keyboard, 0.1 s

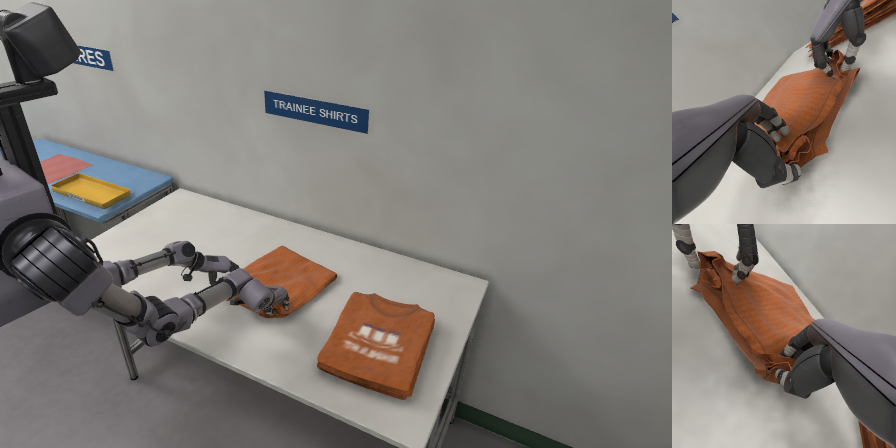R -187 1081 1172, 10 99 12, 16 -14 98, 3, tips 16 45 121, 22 62 125, 5 62 125, -12 57 122, -30 57 109. L -349 1071 1290, 25 96 9, -91 26 -32, 45, tips 15 -17 124, 23 -77 125, 5 -77 125, -14 -78 122, -35 -78 110. Base. Camera 1900, 1 53 85, 100 -2 0

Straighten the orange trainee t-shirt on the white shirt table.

R> x3
